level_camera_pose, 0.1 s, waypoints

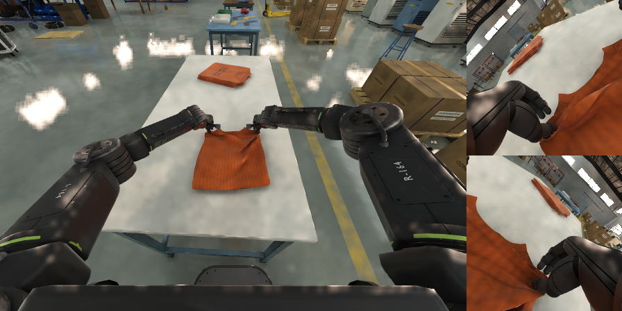R 112 503 583, -1 99 14, -10 -14 98, 15, tips 12 25 105, 18 52 105, 3 53 105, -10 52 102, -24 53 92. L -111 503 582, 1 99 14, -10 14 -99, 14, tips 13 -26 104, 18 -52 105, 4 -53 105, -11 -53 102, -23 -52 92. Base. Head 0 50. Camera 1359, 0 77 64, 100 0 0
R528626396499599514490486598015t500500500i500500500m500500500r500500500l500500500 L472626395501599514490514401014t500500500i500500500m500500500r500500500l500500500 B500500500 E500500

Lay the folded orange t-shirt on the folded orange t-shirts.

R528619394499599516490484598032t499491500i500509500m500508500r500509500l501511500 L472619393501599515490515402032t500509500i500491500m500492500r500490500l500489500 B499500500 E501500
